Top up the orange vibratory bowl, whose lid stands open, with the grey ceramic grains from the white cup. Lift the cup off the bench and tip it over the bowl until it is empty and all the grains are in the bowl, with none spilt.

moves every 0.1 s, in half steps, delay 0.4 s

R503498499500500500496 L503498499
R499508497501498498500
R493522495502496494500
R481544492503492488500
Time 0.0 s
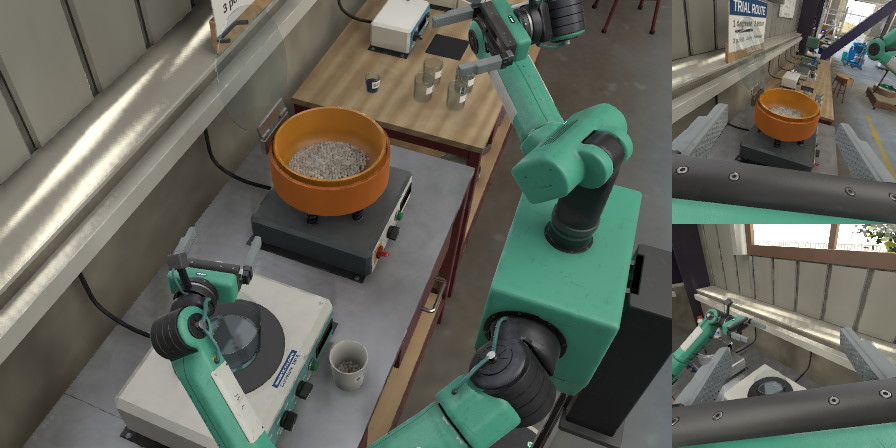C547 R543658499404510473472482594110e589708586 L446720444520509598598499480110e484774338

R470570488503488482500
R463586485505486478500
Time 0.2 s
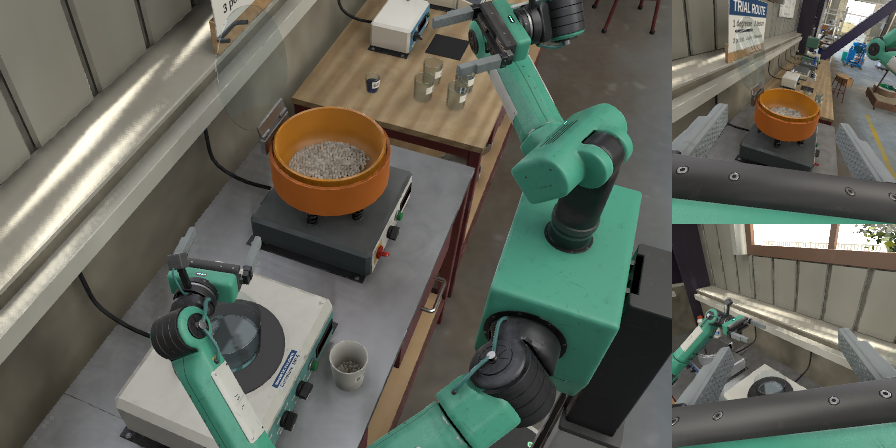C547 R543658499404510473472482594106e589708586 L446720443520509598598499480110e484774338

R461592484505484476497
R460596481505482476500
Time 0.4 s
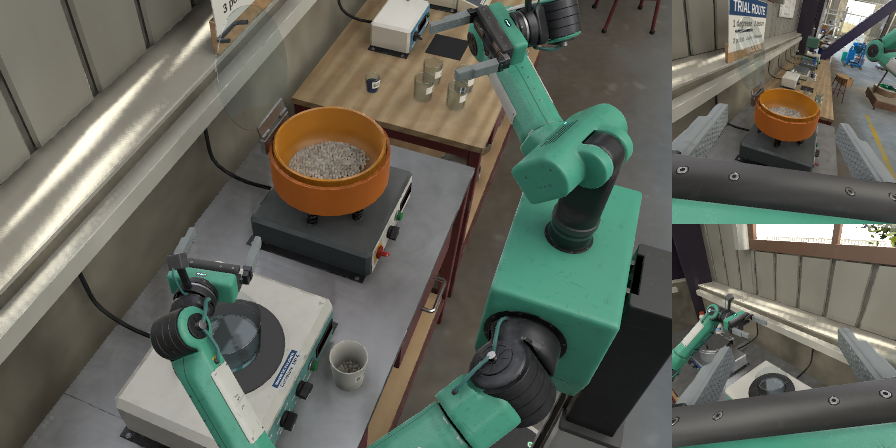C547 R542661498405513471469482593106e588710586 L446720443520509598598499480110e484774338

R462596482505482476500
R465596481505482478500
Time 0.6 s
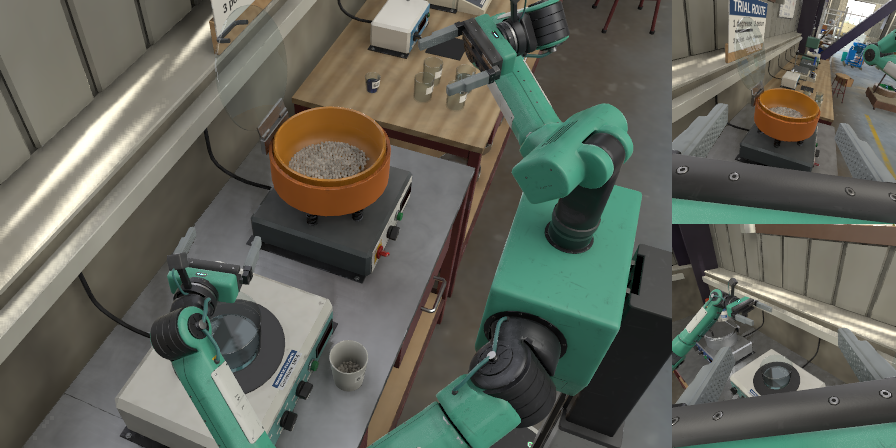C547 R539668497407518468465482592106e587714587 L447720443520509598598499480110e484774338

R465596481507484479500
R465598481506484481500
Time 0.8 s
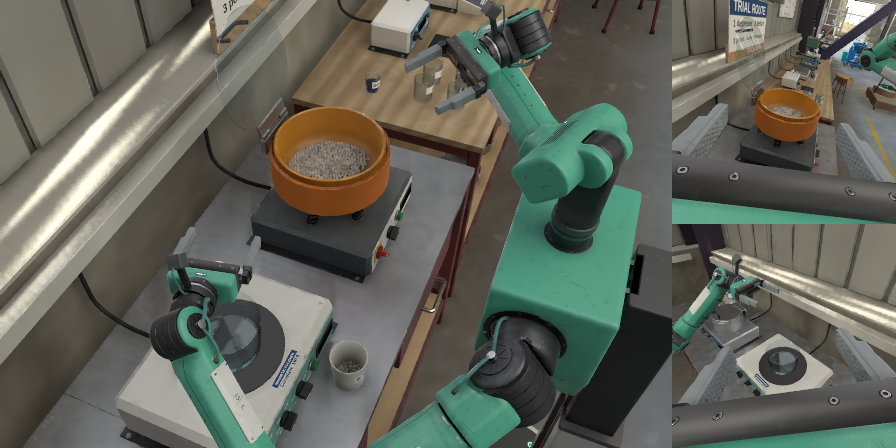C547 R533680495412529462456485589103e585720588 L446720444520509598598499480110e484774338

R466598482503484482500
R468598483503486482500
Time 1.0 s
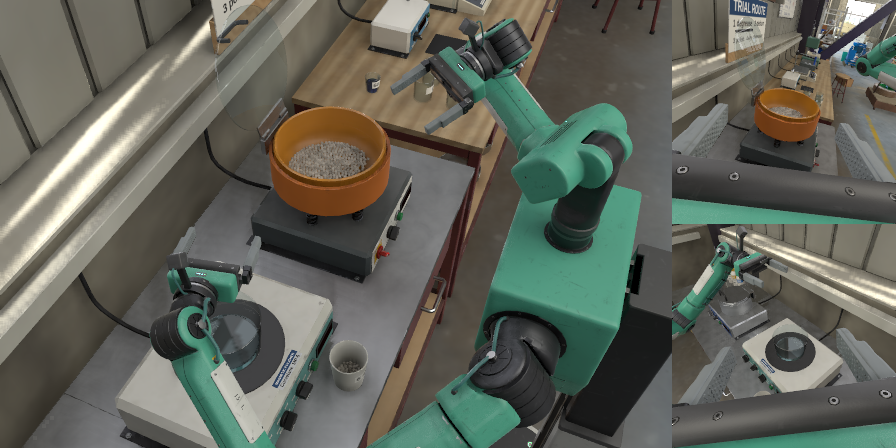C547 R529688493417535458451486586103e583727588 L446720444520509598598499480110e484774338

R473598482502486484500
R476600479502486486500
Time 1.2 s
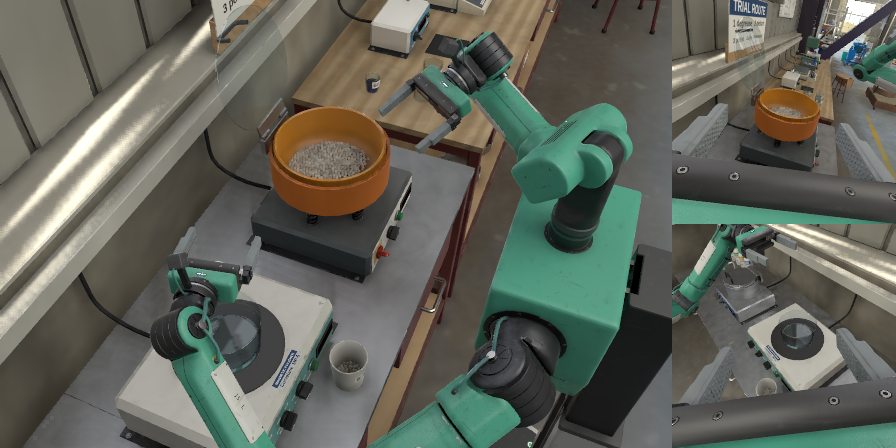C547 R524702491424544453443489581103e581734587 L446720444520509598598499480110e484774338

R478598480501488487500
R481600479500490489500
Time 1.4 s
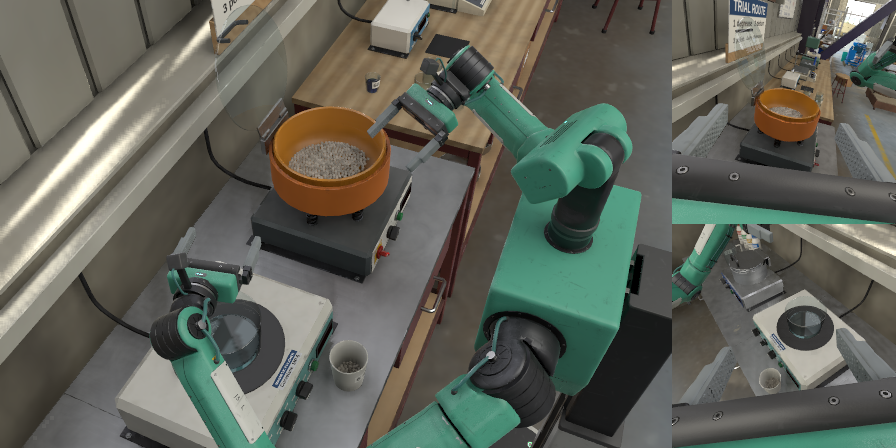C547 R521710489429549449439492579103e580741587 L446720443520509598598499480110e484774338

R485600479501490492500
R490602477500492494500
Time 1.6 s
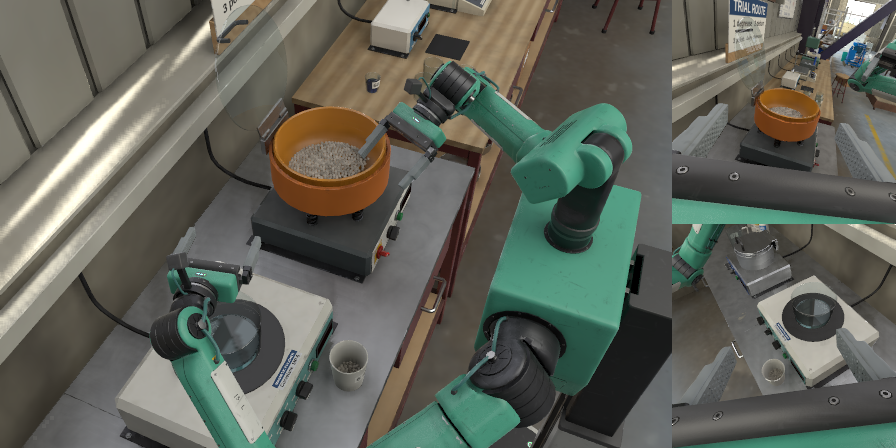C547 R517724487436554445433496574103e579748586 L446720443520509598598499480110e484774338

R493600475500494494500
R495602474500494496500
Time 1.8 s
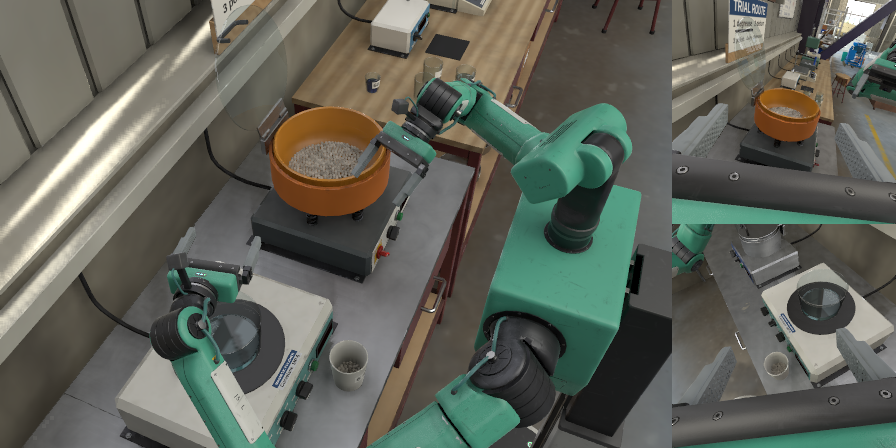C547 R514735485441557443430499571103e579755584 L446720443520509598598499480110e484774338

R500598474501494498500e521552485
R504598474501496498500e523550486
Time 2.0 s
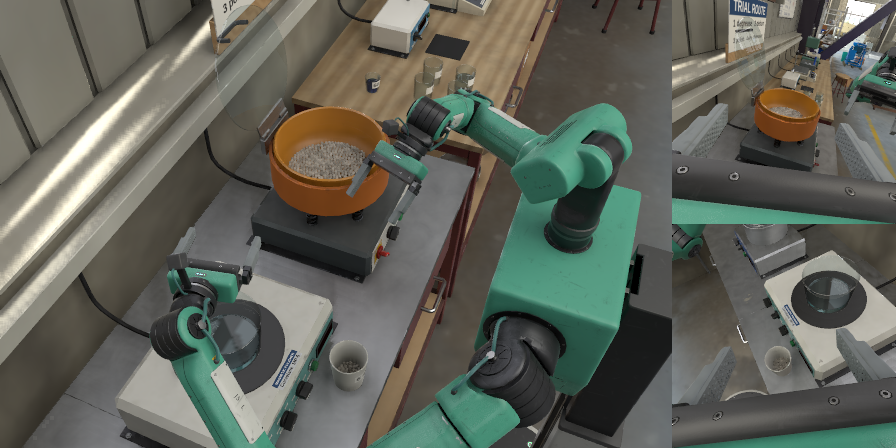C547 R512743483444559441428500569103e580762583 L446720443520509598598499480110e484774338

R507600473501498498500e525554482
R507600473
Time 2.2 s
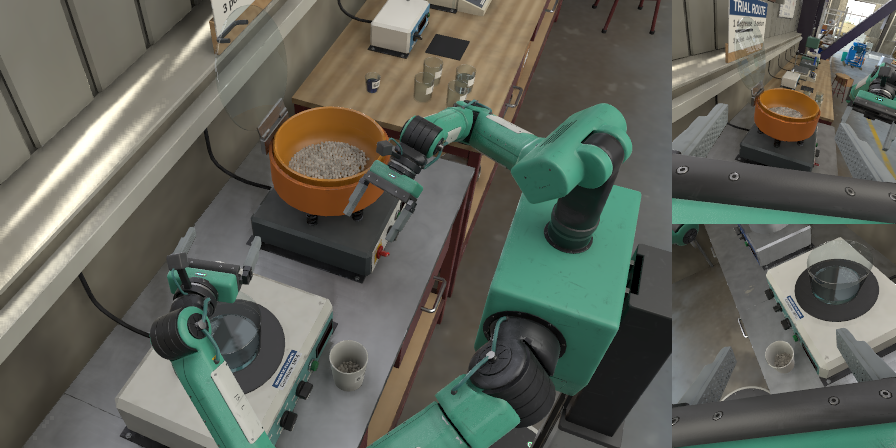C547 R511758479448560440426503567103e582769581 L446720443520509598598499480110e484774338

R510598471
R510600470501500503500
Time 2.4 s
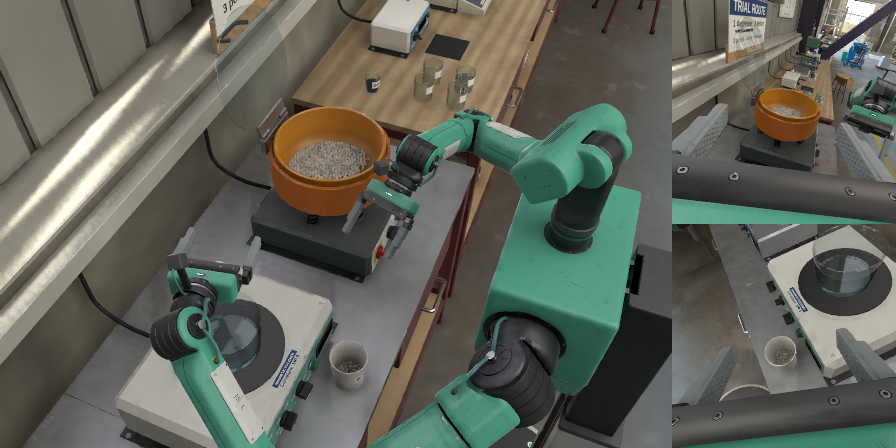C547 R511769477450561439424503565103e584775580 L446720443520509598598499480110e484774338

R508596471
R505598467
